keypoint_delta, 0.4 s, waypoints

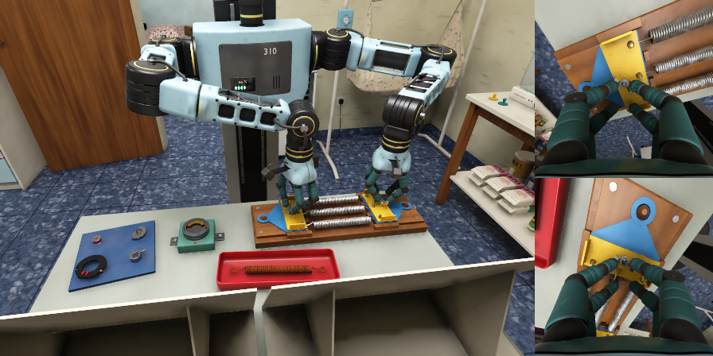R 65 491 606, 0 100 0, -49 0 87, 14, tips 18 -15 131, 19 15 131, -19 15 131, -19 -15 131. L 289 492 645, 0 100 0, -98 0 21, 14, tips 19 15 131, 19 -15 132, -19 -15 131, -19 15 131. Base. Camera 535, -1 56 83, 100 1 0

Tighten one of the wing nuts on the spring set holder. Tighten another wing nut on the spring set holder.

R499500479465500508534500496t500500500i500500500m500500500r500500500 L514500486524499530475499469t500500500i500500500m500500500r500500500 B500500500
